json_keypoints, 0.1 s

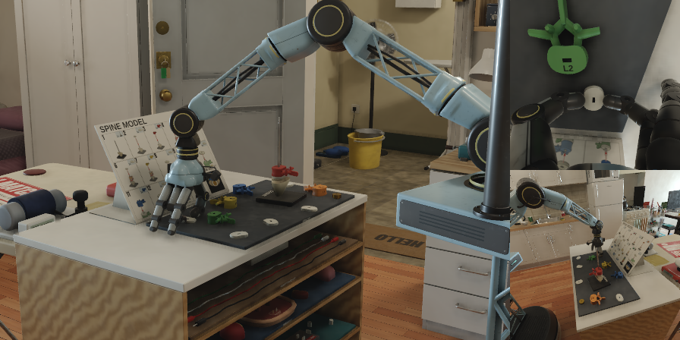R 766 399 17, 0 1 -100, -33 94 1, 27, tips 0 -28 158, 30 114 166, 0 23 159, -30 112 167. Base. Camera -864 1511 638, 75 -62 -24, -64 -77 0
{"arm": {"points": [765.5, 397.1, 136.9, 773.4, 376.5, 16.6, 757.8, 421.1, 17.3], "thumb": [0.0, -27.8, 157.6], "index": [30.3, 113.8, 165.7], "middle": [0.0, 22.8, 159.4], "ring": [-30.3, 112.0, 166.9]}, "base": [0.0, 0.0, 0.000]}

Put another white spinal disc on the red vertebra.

{"arm": {"points": [765.7, 395.9, 146.6, 771.1, 382.2, 26.4, 760.7, 413.0, 26.9], "thumb": [0.0, -25.6, 156.9], "index": [30.3, 110.7, 167.7], "middle": [0.0, 19.3, 158.4], "ring": [-30.3, 110.6, 167.7]}, "base": [-0.2, 0.0, 0.000]}
